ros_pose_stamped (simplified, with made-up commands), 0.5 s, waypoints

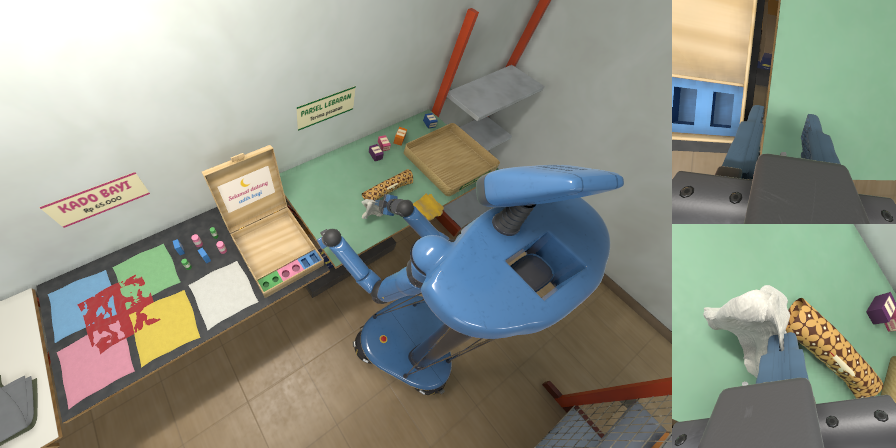R 553 -15 1017, 73 -2 -68, 57 -54 62, 3. L 530 306 958, 43 -15 -89, -3 -99 16, 39. Base. Camera -121 746 2323, 43 -33 -84, -54 -84 5
right_pose: {position: {x: 0.5529, y: -0.0147, z: 1.0169}, orientation: {x: 0.807, y: 0.437, z: 0.345, w: 0.198}}
right_gripper: {position: 0.0026}
left_pose: {position: {x: 0.5297, y: 0.3057, z: 0.9576}, orientation: {x: 0.972, y: 0.002, z: 0.220, w: 0.080}}
left_gripper: {position: 0.0389}
base: {forward: 0.0000, left: 0.0000, turn_left: 0.000}

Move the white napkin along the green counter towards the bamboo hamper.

right_pose: {position: {x: 0.5490, y: -0.1161, z: 0.9954}, orientation: {x: 0.619, y: 0.573, z: 0.392, w: 0.367}}
right_gripper: {position: 0.0000}
left_pose: {position: {x: 0.5298, y: 0.3058, z: 0.9574}, orientation: {x: 0.972, y: 0.003, z: 0.220, w: 0.079}}
